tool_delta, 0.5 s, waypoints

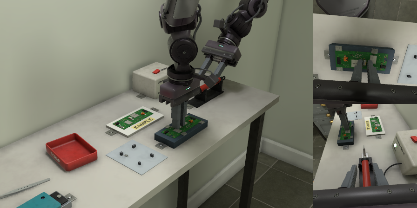R 161 488 1126, -51 63 -58, -75 1 66, 36. L 65 523 910, 0 100 0, -66 0 -76, 11. Base. Camera 1358, 1 46 89, 100 -1 0

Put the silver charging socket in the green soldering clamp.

R500500500 L496525488500500492501
